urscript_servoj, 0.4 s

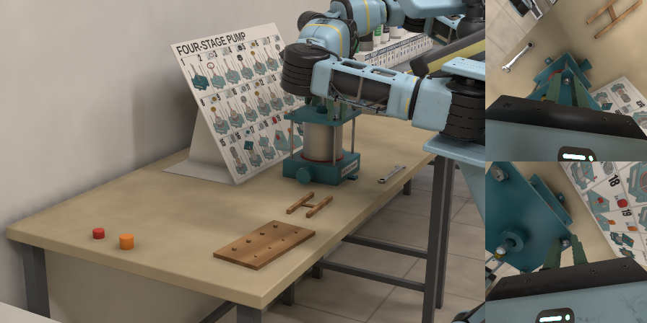R joints 142 25 -113 81 -66 83 166, 574 -155 184, -1 -1 -100, 90 -44 0, 21. L joints 127 8 -84 93 -81 96 -145, 448 -31 184, 0 0 -100, 77 64 0, 21. Torso joints 392. Base. Camera -266 1669 638, 48 -82 -30, -86 -50 0
servoj([2.4827, 0.4409, -1.9684, 1.4123, -1.1581, 1.4501, 2.8899]) # right
rq_move(207) # right
servoj([2.2081, 0.1440, -1.4746, 1.6283, -1.4194, 1.6825, -2.5245]) # left
rq_move(207) # left
set_torso([0.392])
set_base([0.000, 0.000, 0.0000])

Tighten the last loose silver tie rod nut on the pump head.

servoj([2.5076, 0.4459, -1.9372, 1.4037, -1.1463, 1.5002, 2.7822]) # right
servoj([2.2421, 0.1395, -1.4513, 1.6003, -1.3867, 1.7123, -2.4596]) # left
set_base([0.000, 0.000, 0.0001])
